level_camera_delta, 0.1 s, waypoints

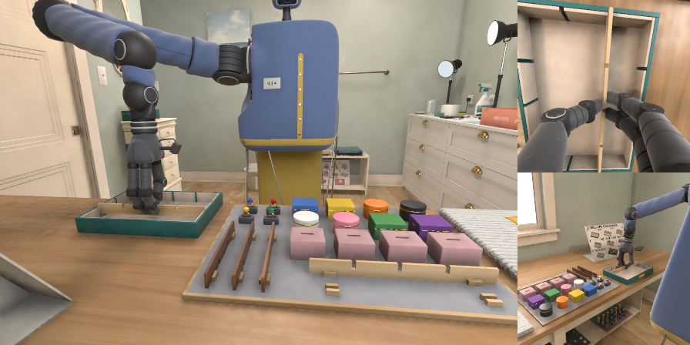R -274 251 658, 0 100 -6, -14 -6 -99, 0, tips 0 -11 176, 15 10 178, -15 10 177. Base. Camera 1059, -1 26 97, 100 2 0

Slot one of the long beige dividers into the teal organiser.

R500510500500501499500t500518491i500485493m500485493 B500500500
